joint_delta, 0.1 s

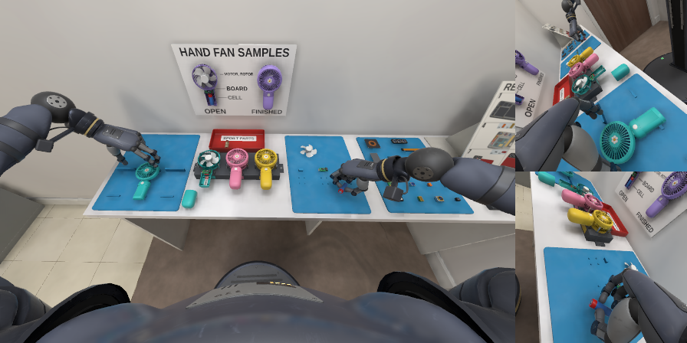R joints 72 89 -91 130 82 -40 -2, 386 -284 38, -5 2 -100, 74 67 -3, 3, tips 18 33 107, 19 57 109, 7 45 62, -10 42 56, -22 42 51. L joints 66 68 -67 82 118 -84 -83, 488 376 73, 0 0 -100, 5 100 0, 88, tips 15 5 124, 23 -99 125, 6 -99 125, -10 -40 66, -21 -39 59. Torso joints 623. Base. Head -2 55. Camera 122 -3 523, 57 -2 -82, -4 -100 0

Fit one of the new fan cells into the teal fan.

R519448482525288458837497t501508496i501491495m500500500r500500500l501499500 L500500500500500499500501t500501500i500500500m500500500r500500500l500500499 B500500500 E501500
